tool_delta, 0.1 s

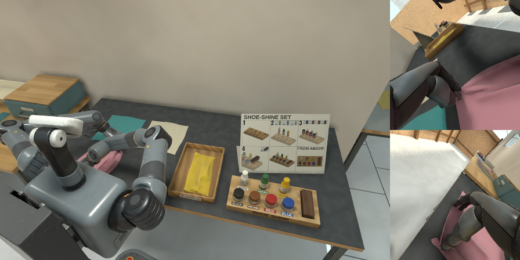R -571 977 781, -1 100 1, -97 -2 25, 90, tips 16 -6 124, 28 99 125, 6 100 125, -13 40 67. L -454 960 950, 2 100 -2, -96 2 27, 0, tips 17 -33 123, 23 -47 124, 6 -44 123, -14 -43 56. Base. Camera 994, -2 66 75, 100 3 0

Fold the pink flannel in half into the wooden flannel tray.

R500499502500500500495t501505501i500497501m500497500r500500500 L500500500t504469487i499515493m500511493r500500500 B500500500
